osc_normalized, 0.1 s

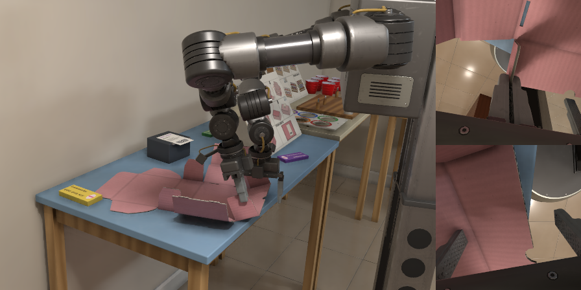R 329 24 19, -7 1 -100, -100 4 7, 109. L 357 168 80, -31 0 -95, -3 -100 1, 2. Base. Camera 203 1336 629, 18 -93 -33, -98 -21 5

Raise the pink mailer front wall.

[0.000, 0.000, 0.000, 0.000, 0.000, 0.000, -1.00, 0.044, -0.002, 0.003, -0.005, 0.096, 0.003, 1.00, 0.000, 0.000, 0.000]
